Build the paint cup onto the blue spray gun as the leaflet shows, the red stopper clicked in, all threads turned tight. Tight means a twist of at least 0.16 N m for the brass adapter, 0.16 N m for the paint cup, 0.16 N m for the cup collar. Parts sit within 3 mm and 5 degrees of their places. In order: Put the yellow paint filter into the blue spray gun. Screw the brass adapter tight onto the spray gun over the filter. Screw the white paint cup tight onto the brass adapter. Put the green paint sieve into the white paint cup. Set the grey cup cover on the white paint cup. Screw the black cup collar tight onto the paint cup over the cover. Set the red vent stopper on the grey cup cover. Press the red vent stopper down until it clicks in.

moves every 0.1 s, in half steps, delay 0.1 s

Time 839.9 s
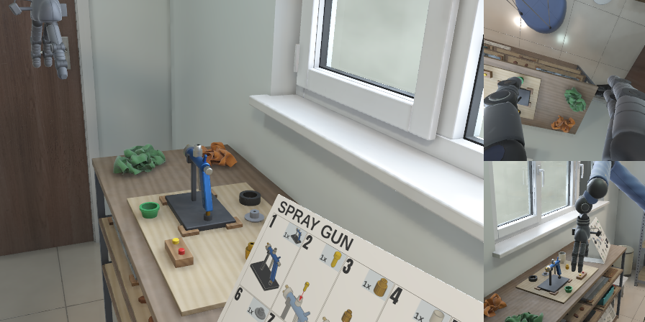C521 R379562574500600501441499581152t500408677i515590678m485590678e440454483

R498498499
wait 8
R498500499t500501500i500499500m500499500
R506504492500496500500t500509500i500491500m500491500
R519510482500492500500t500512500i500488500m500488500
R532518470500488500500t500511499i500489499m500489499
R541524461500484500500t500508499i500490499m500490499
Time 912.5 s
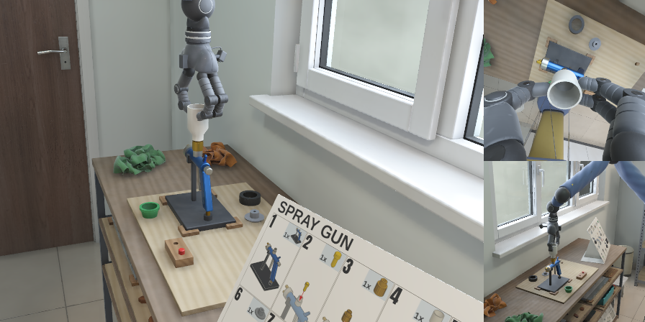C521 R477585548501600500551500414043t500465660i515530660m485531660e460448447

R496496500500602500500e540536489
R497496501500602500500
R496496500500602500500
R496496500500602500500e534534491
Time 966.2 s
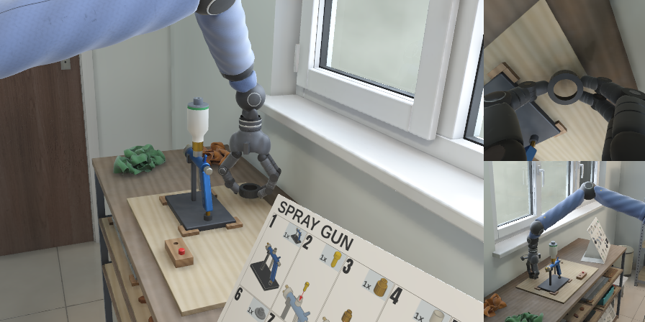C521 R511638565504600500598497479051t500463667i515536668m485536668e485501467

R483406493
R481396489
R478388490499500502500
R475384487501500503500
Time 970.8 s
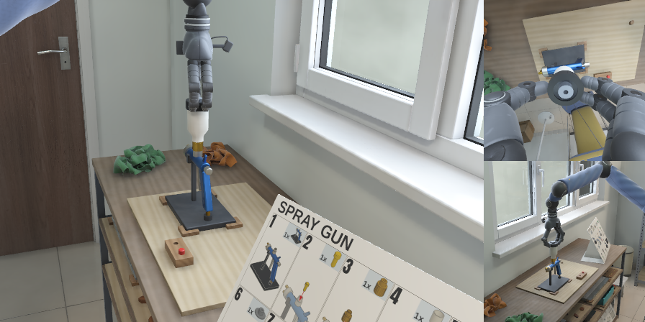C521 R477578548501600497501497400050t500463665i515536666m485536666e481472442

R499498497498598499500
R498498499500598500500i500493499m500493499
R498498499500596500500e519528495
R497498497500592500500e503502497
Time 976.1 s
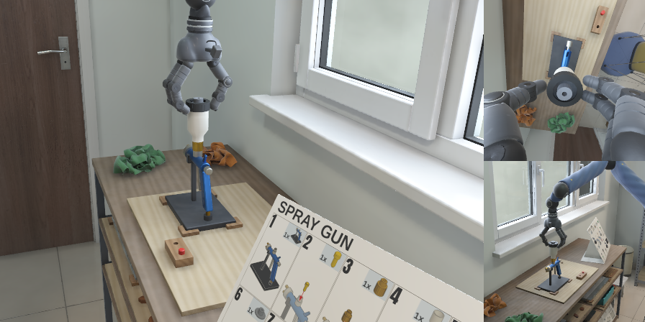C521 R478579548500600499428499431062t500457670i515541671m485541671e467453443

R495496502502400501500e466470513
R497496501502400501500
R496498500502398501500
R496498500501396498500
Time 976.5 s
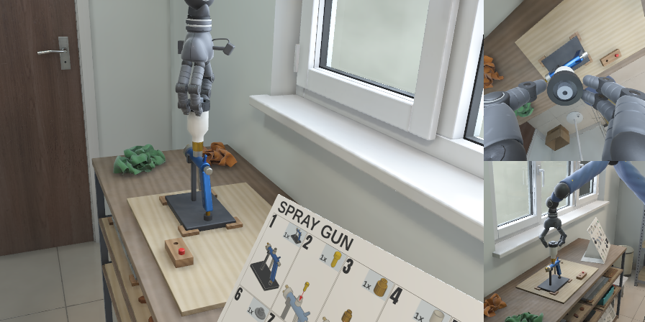C521 R477579548500600500496500400062t500457670i515542671m485541671e459447445

R496498500501394498500e463472515
R496496500502394501500
R496496500502394501500e463476515
R496498498502398501500
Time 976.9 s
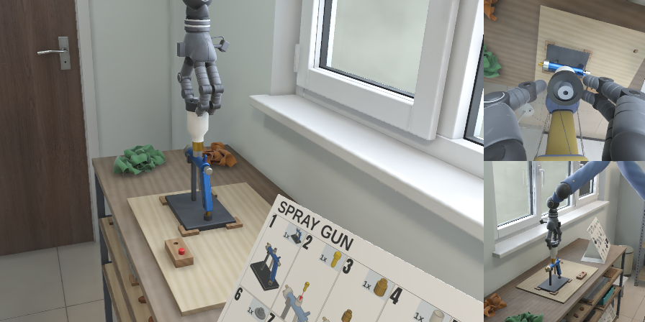C521 R477579548501600500570500428062t500457670i515542671m485541671e450440448

R496498498500404500500
R496496498500412500500t500502497i500496494m500496494
R496496500500446500500t500505491i500495492m500496492
R496496500500480500500i500496493m500496493
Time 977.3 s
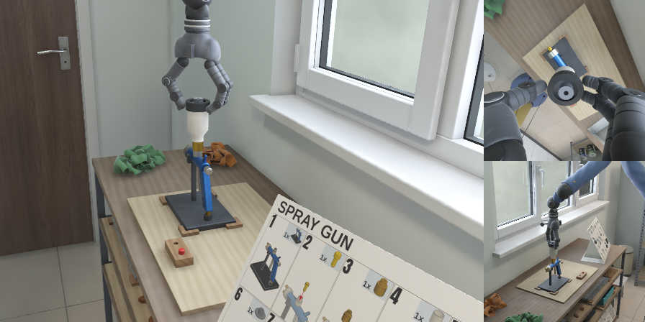C521 R477578548501600501598499480056t500459667i515538666m485538666e443436451

Rt500503495i500501500m500500499
R497498501t500501500i500499500
Rt500502505i500495499m500496499
Rt500507504i500491498m500492498
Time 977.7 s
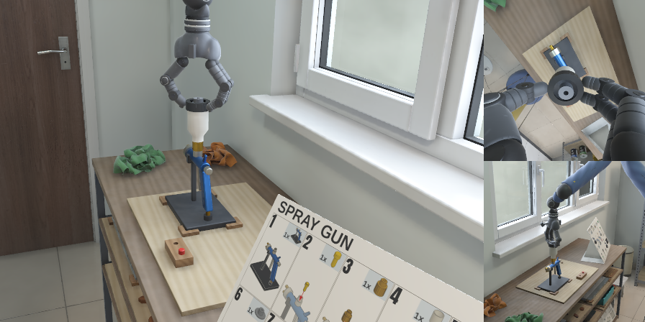C521 R477578548501600501598499482053t500461664i515537665m485537665e443436451

Rt500511501i500490497m500490497
Rt500511498
Rt500511495i500490495m500490495
hold
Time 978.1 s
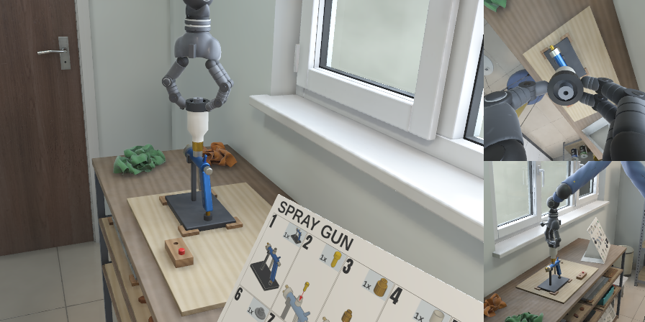C521 R477578548500600501598500481050t500463666i515536664m485536664e443436451

Rt500511495
Rm500491496
hold
hold
R496494500
R496492500
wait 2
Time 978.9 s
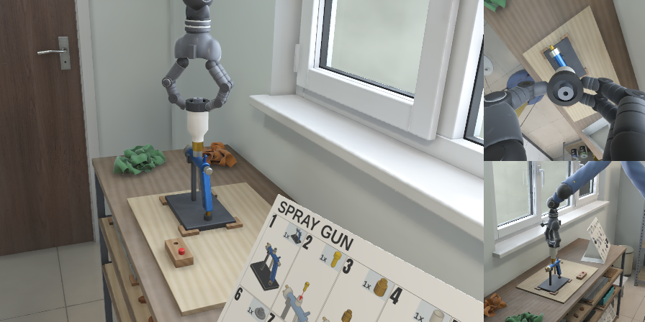C521 R477579548500600501598500481050t500463665i515536663m485535663e443436451

R495494502500542500500t500512496i500492498m500492498e562538477
R497494503500586500500e588554468
R500494500500602500500
R497494501499602497500
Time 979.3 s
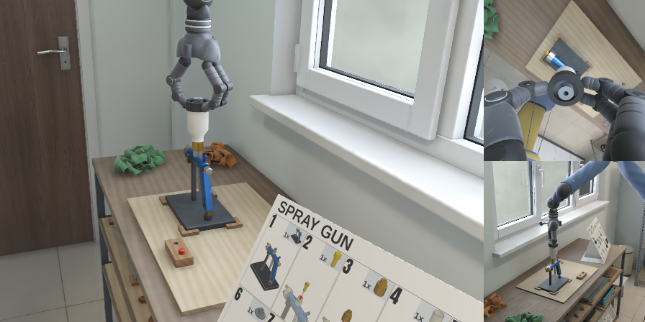C521 R477579548500600501577501436050t500463665i515536663m485536663e456444445

R497494501499602497500
R497494501500602500500
R500494500500600500500
R498494499498602499500e531532498
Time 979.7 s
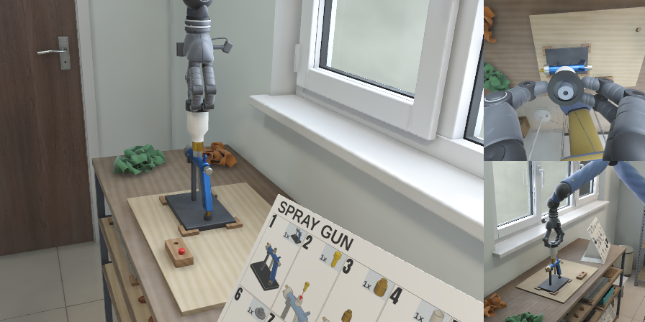C521 R477579549500600501511501401050t500463666i515536664m485536663e465451442

R498496499498602499500
R498496499500602500500t500512494i500491497e529532498
R498494499500602500500
R497494497500600500500
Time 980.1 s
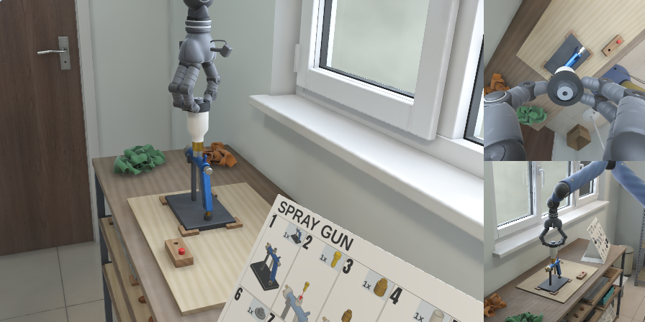C521 R477579548501600501438501421050t500463665i515536664m485536663e471457441

R498494499500598500500
R497494497499598502500e522530501
R497494497499598502500
R496494498498598499500
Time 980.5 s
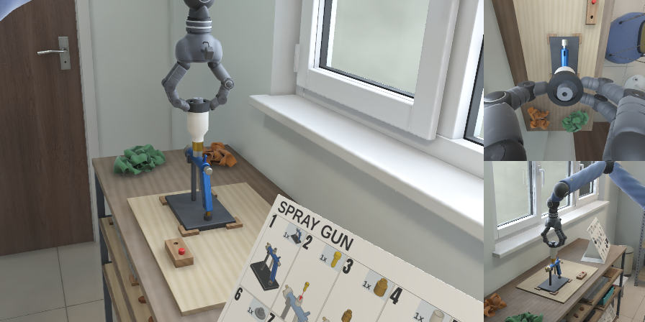C521 R477579548500600501401500483050t500463665i515536663m485536663e476464439

R496494498498598499500e521528502
R494494498500596500500
R494494498500596500500
R494494498500598500500e517528501
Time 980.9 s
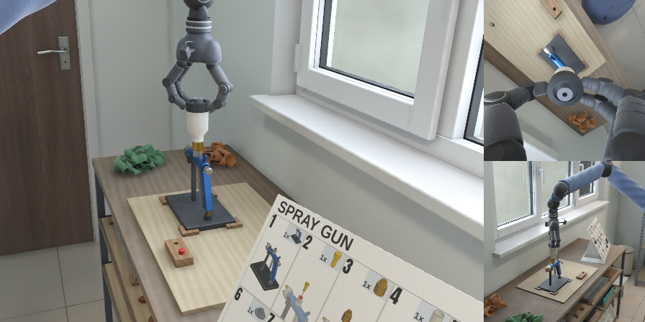C521 R477579548500600501416500554050t500463664i515536663m485536663e481470439

R494494498500598500500
R494492499500598500500
R494492499500598500500e514524504
R494494499498596499500e511520505
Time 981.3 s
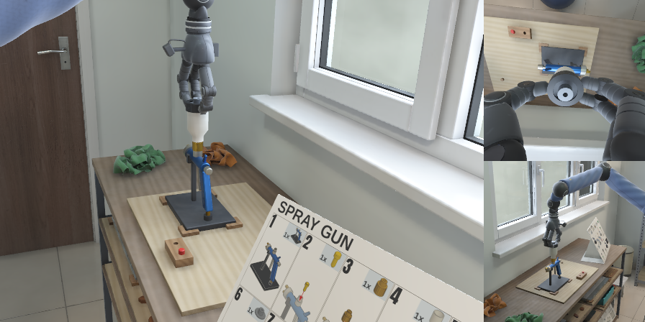C521 R477580548500600501484499599050t500463664i515536663m485536663e484476438

R494492499498596499500
R496492500500596500500e512524503
R496494500500594500500e510520502
R495494502500588500500e504508506
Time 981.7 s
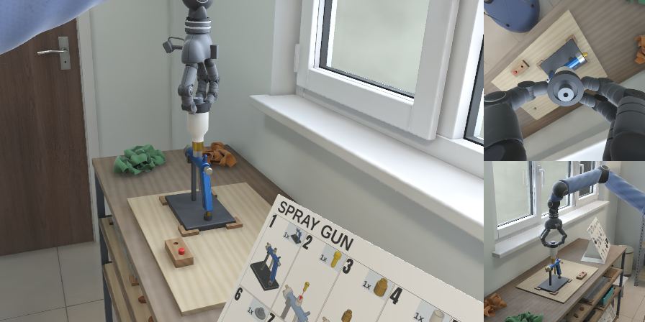C521 R477580548500600501545499590050t500463664i515536663m485536663e487480439

R495492502500570500500t500507498i500495499m500496499e491486505
R496492500500536500500t500501500i500499500m500499500e490484502
Rt500500501i500501502m500501502
Rt500497504i500502504m500502504
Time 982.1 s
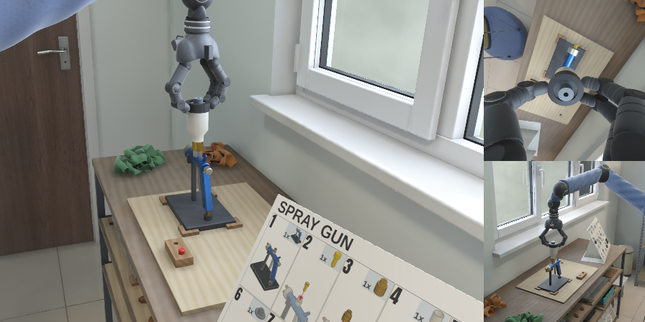C521 R477579548500600501571499570053t500462665i515538665m485538664e485478439

Rt500497506i500503506m500503506
R497498501t500497505i500503505m500502505
Rt500498502m500502503
Rt500498500m500501502
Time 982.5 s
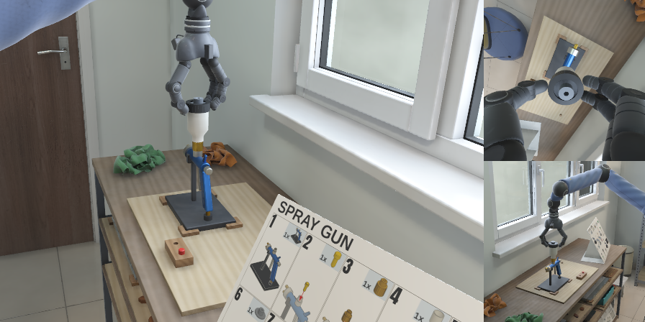C521 R477579548500600501571499571061t500458671i515541671m485541671e485478439

hold
Rt500499499
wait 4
R496500500
hold
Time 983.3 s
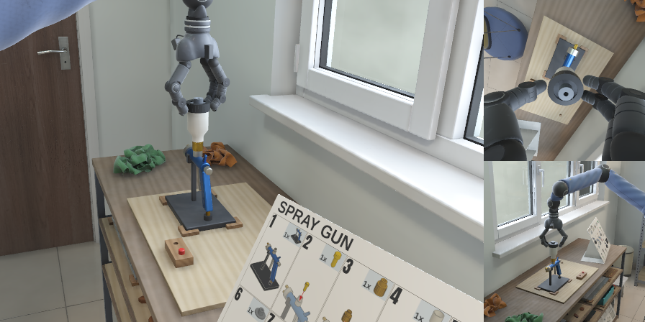C521 R477579548500600501571499571062t500457670i515542671m485542672e485478439

hold
hold
R498496499500460500500
R498496499500418500500e490484502
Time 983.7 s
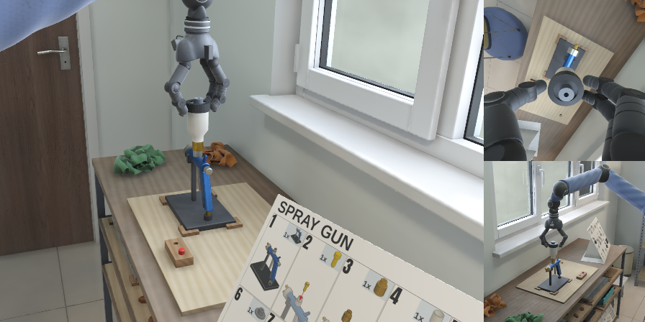C521 R477579548500600501562499578062t500457670i515542671m485542672e485477439

R498498499500402500500
R498498499501402498500e486478503
R498498499500404500500
R498496499500404500500e485478504
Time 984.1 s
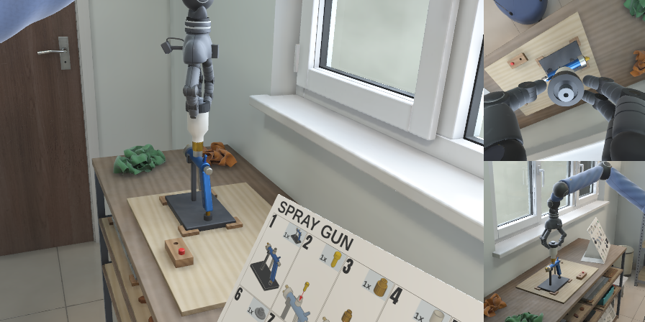C521 R477579547500600501493499600062t500457670i515542671m485542672e482472439

R497498501500404500500
R497496501501402498500e483476504
R499496502501404498500
R497496501500404500500e481476505
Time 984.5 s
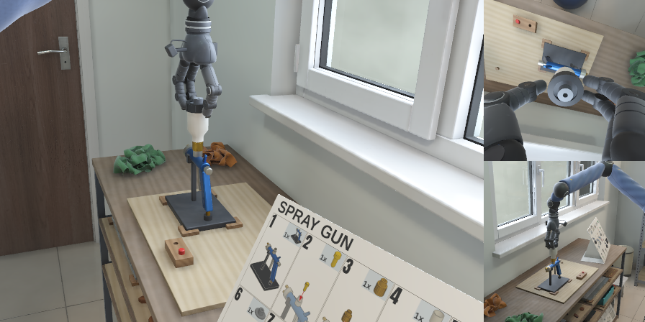C521 R477579548500600501422500563062t500457670i515542671m485542672e478466439

R497498501500404500500
R497498501500402500500e480476506
R499496502500400500500
R497496503500398500500e476472509
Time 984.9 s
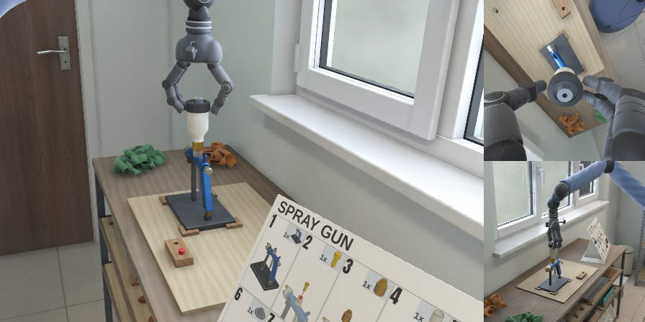C521 R477579548500600500400500502062t500457670i515542671m485542672e473460441

R497498501501400498500
R497496501501398498500e473472508
R497498501500400500500
R497496503500400500500e471474511
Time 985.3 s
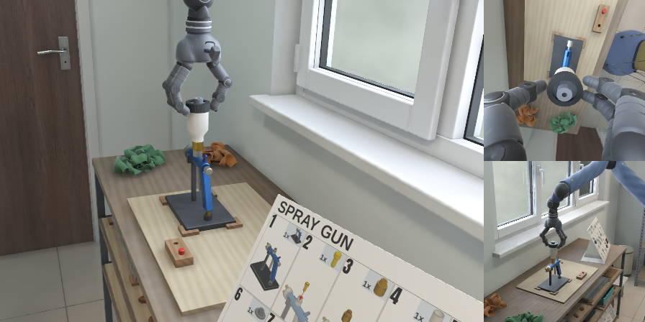C521 R478579548500600500426501432062t500457670i515542671m485542672e467453442

R495498502500400500500
R496496500500398500500e468472512
R496498500502398501500
R496496500502398501500e466474513
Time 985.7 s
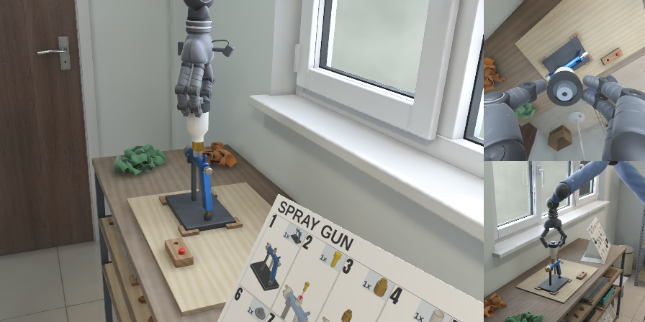C521 R477579548500600501494501400062t500457670i515541671m485542672e459447445

R496498500500398500500
R496496500501396498500
R496498500501394498500e462476516
R496496500502394501500
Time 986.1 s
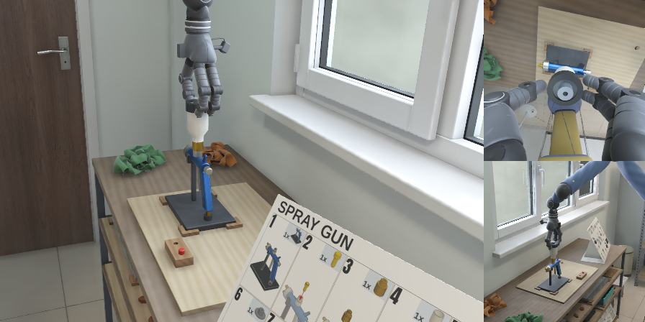C521 R477579548501600501567500425062t500457670i515541671m485542672e450440448

R496496500500396500500
R496498498500402500500e474486515
R496498498500410500500t500501498i500497495m500497495e492496508
R498496499500442500500t500505492i500495493m500496493
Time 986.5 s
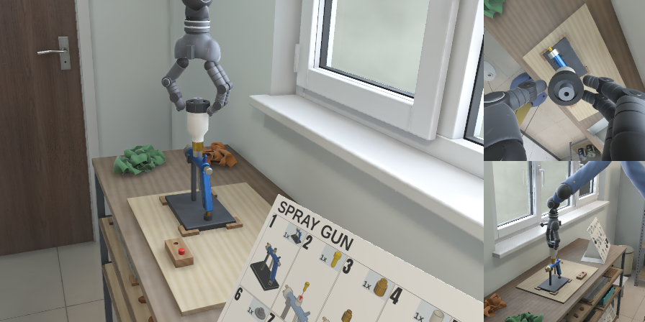C521 R477579548501600501600499490061t500457670i515540670m485540670e444437451

R498498499500480500500t500505492i500496493m500496493
R496498500t500503494i500496494m500496493
Rt500500501i500501501m500496495
Rt500499505i500499501m500499501
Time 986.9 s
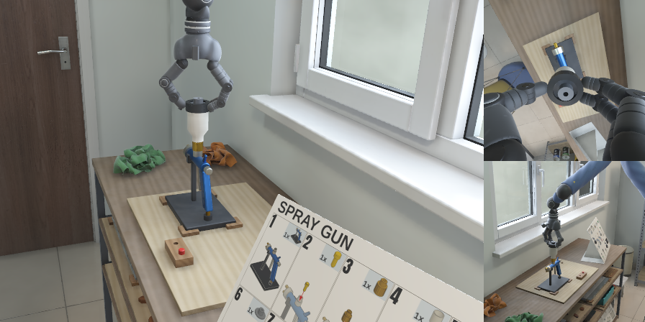C521 R477579548500600501600500499053t500461663i515537663m485536662e444436451

Rt500505504i500495500m500497502
Rt500511500i500490497m500492500
Rt500511498i500490497m500491498
Rt500511496i500489494m500490495
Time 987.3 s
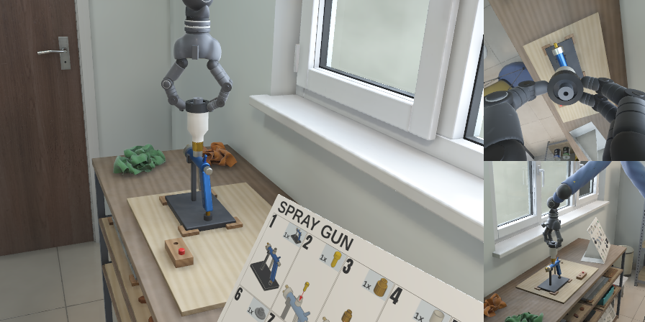C521 R477579548500600501600500499050t500463667i515536664m485536664e444436451

Rt500511494
hold
hold
R497496503501542498500e562538477
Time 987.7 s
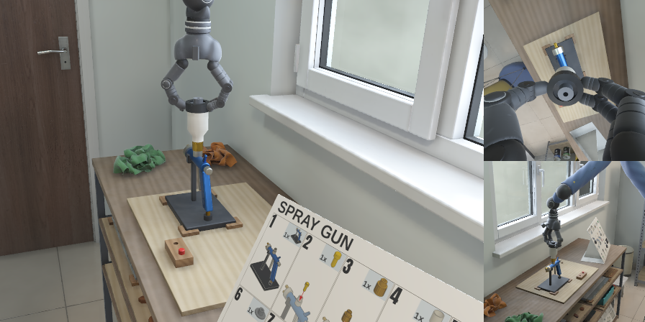C521 R477579548500600501600500499050t500463665i515535662m485535662e444437451

R497496503501584498500
R500496500500600500500
R497494503498602499500
R497494503499602497500
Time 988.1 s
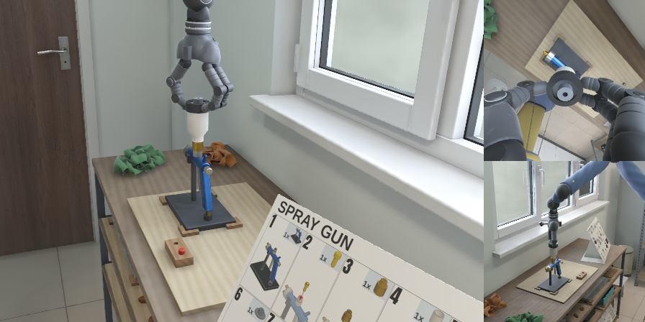C521 R477580548500600501576500435050t500462665i515535662m485535661e458445445

R497494501501602498500
R499494502500602500500
R499494502500602500500
R499494502498602499500e532534496
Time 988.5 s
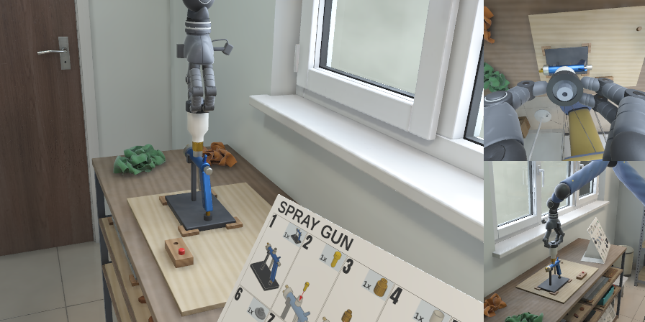C521 R477580548500600501500501400050t500462665i515535662m485535661e467453442

R500494500498602499500
R498494499500602500500e528532497
R498494499500602500500
R499494497498600499500i500491497
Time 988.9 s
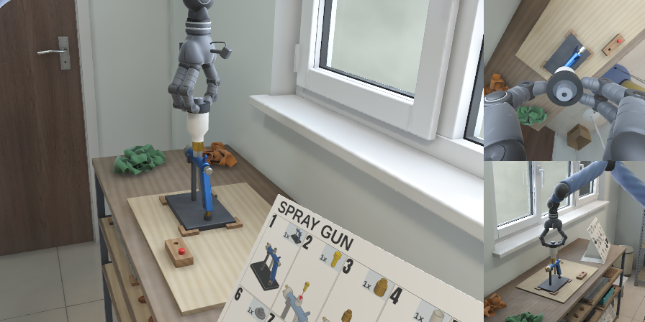C521 R477580548500600501438501422050t500462665i515535662m485535661e473460440

R499494497498598499500e523530501
R499494497500598500500
R499494497500598500500
R499494497499596502500e519528502
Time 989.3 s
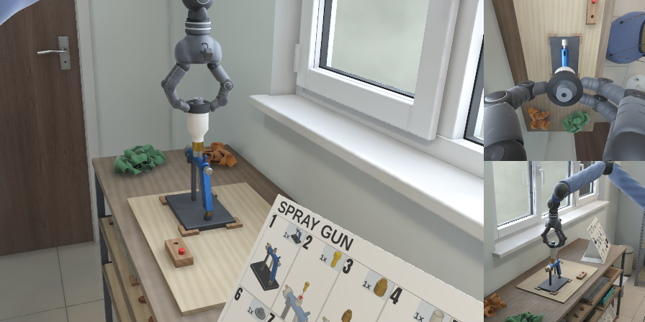C521 R477580548501600501401501484050t500462665i515535662m485535661e478466439

R497494497499598502500
R497494497500598500500
R497494497500598500500e519528502
R496494498499596502500
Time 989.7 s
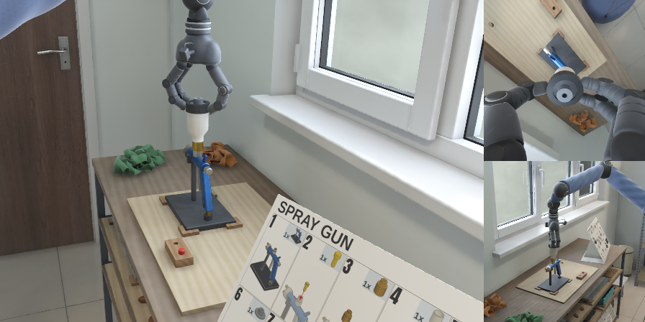C521 R477580548501600501416500554050t500463665i515535662m485535662e482472439

R494494498499598502500
R494494498500598500500e514526502
R494494498500598500500
R494494498500598500500e513524501
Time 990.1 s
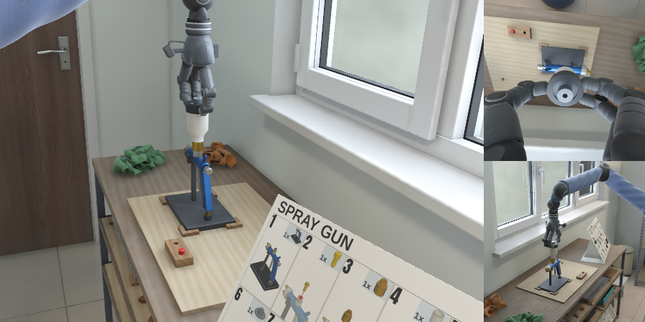C521 R477580548501600501475499597050t500463665i515536662m485535662e485477439

R494494499500596500500e506514501
R494494499500592500500e486478503
R494494499500586500500e469446502
R494494499500574500500e466444503
